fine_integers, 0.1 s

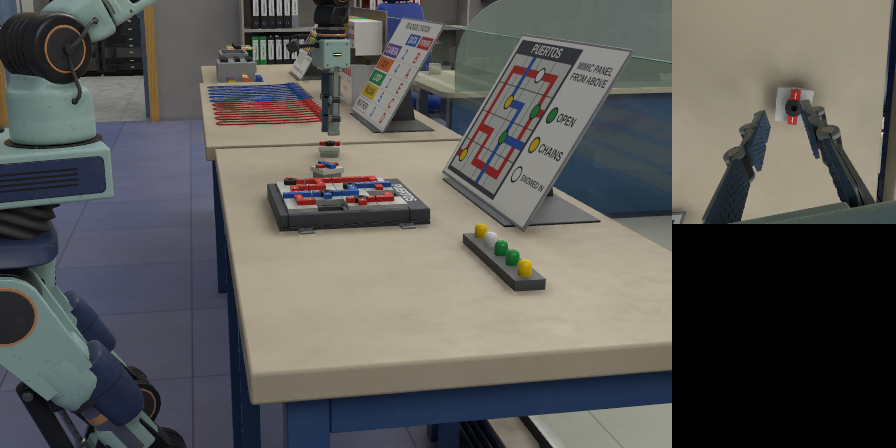R 637 277 924, -1 -1 -100, 14 99 -1, 38. Base. Camera -114 -1401 1217, 40 88 -27, 91 -42 0
63749,27675,92398,-2228,-31192,96,3842,0,0,0

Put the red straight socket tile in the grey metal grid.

64205,28719,91598,-2235,-31248,-20,3842,2,-4,0
